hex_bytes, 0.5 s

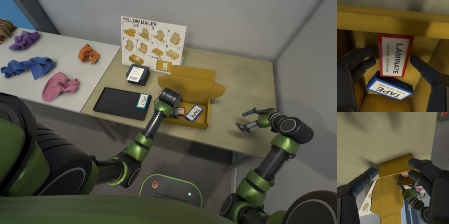R 361 669 327, -49 82 31, -54 0 -84, 55, tips 0 -37 146, 12 35 147, -12 35 147. L 49 781 446, 13 99 -3, 19 0 98, 60, tips 0 39 145, 12 -38 146, -12 -38 146. Base. Camera 806, 0 87 49, 100 0 0

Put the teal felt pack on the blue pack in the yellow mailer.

80080080080080080090E8008008008008008008008008007D27973CA7F78007E284C800800800800800800800800800800800800
